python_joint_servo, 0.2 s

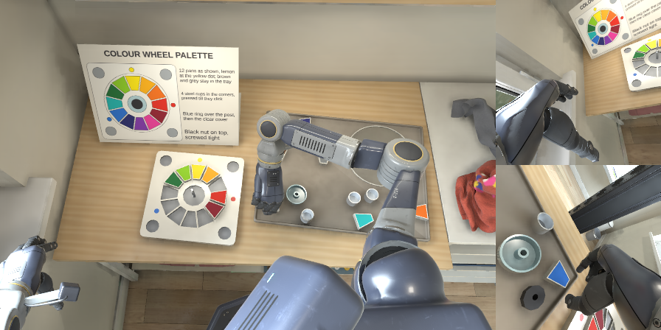R joints 35 71 -95 76 110 -96 -138, 401 -118 809, 4 30 -95, -100 10 -1, 28, tips 15 17 124, 15 76 125, 6 43 74, -10 40 66, -22 39 59. L joints -91 -66 145 128 83 -113 19, 316 352 1052, 0 0 -100, -100 0 0, 96, tips 15 12 123, 21 -106 124, 4 -106 125, -13 -107 122, -28 -104 102. Torso joints 527. Base. Camera 70 40 1847, 39 -13 -91, -33 -95 0
right.servo_j([0.620, 1.245, -1.650, 1.331, 1.920, -1.669, -2.415])
right.gripper.move(0.028)
right.move_thumb(0.015, 0.017, 0.124)
right.move_index(0.015, 0.076, 0.125)
right.move_middle(0.006, 0.043, 0.074)
right.move_ring(-0.010, 0.040, 0.066)
right.move_little(-0.022, 0.039, 0.059)
left.servo_j([-1.581, -1.157, 2.525, 2.228, 1.455, -1.976, 0.340])
left.gripper.move(0.096)
left.move_thumb(0.015, 0.012, 0.123)
left.move_index(0.021, -0.106, 0.124)
left.move_middle(0.004, -0.106, 0.125)
left.move_ring(-0.013, -0.107, 0.122)
left.move_little(-0.028, -0.104, 0.102)
torso.move(0.527)
base.move(0.000, 0.000, 0.000)

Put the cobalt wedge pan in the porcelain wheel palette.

right.servo_j([0.743, 1.207, -1.657, 1.379, 1.912, -1.634, -2.408])
right.gripper.move(0.027)
right.move_index(0.015, 0.077, 0.125)
right.move_middle(0.006, 0.044, 0.074)
right.move_little(-0.021, 0.039, 0.059)
left.servo_j([-1.582, -1.155, 2.521, 2.228, 1.450, -1.974, 0.338])
